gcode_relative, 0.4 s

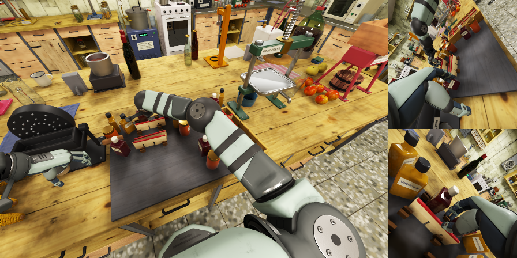R 693 0 105, 10 0 -99, 99 -3 10, 14, tips 13 26 105, 20 52 105, 5 53 105, -8 34 56. L 424 250 206, 0 -1 -100, -54 84 -1, 70, tips 12 2 105, 20 -80 105, 6 -81 105, -8 -34 55. Base. Head -21 50. Camera 127 -25 629, 60 -23 -77, -36 -93 0

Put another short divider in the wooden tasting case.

T1 G91 G1 X0.1 Y0.4 Z-4.5
T2 G91 G1 X-0.1 Y-0.4 Z0.1 A0.0 B0.0 C0.0 S70.0
